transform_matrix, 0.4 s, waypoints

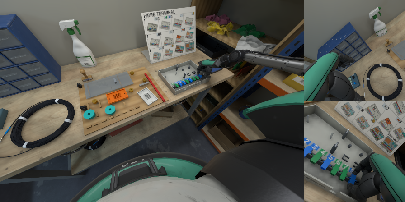R 480 -480 931, 3 3 -100, 99 16 3, 10, tips 15 30 124, 15 64 125, 7 45 63, -10 42 56, -22 42 51. L 361 378 1301, 0 -1 -100, -99 -16 0, 96, tips 15 12 123, 21 -106 124, 4 -106 125, -13 -107 122, -28 -104 102. Base. Head -18 52. Camera 95 -23 1364, 54 -19 -82, -30 -95 2
right matrix: -0.163 0.986 0.027 0.480 0.986 0.163 0.028 -0.480 0.023 0.031 -0.999 0.931; gripper: 0.010; thumb: 0.015 0.030 0.124; index: 0.015 0.064 0.125; middle: 0.007 0.045 0.063; ring: -0.010 0.042 0.056; little: -0.022 0.042 0.051
left matrix: 0.164 -0.986 0.002 0.361 -0.986 -0.164 -0.007 0.378 0.007 -0.001 -1.000 1.301; gripper: 0.096; thumb: 0.015 0.012 0.123; index: 0.021 -0.106 0.124; middle: 0.004 -0.106 0.125; ring: -0.013 -0.107 0.122; little: -0.028 -0.104 0.102
base: 0.000 0.000 0.000
head: -0.307 0.906

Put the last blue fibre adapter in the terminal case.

right matrix: -0.160 0.987 0.019 0.480 0.984 0.158 0.078 -0.482 0.074 0.031 -0.997 0.927; gripper: 0.000; thumb: 0.016 0.044 0.119; index: 0.017 0.049 0.120; middle: 0.007 0.044 0.063
left matrix: 0.164 -0.986 0.001 0.361 -0.986 -0.164 -0.006 0.378 0.006 0.000 -1.000 1.301
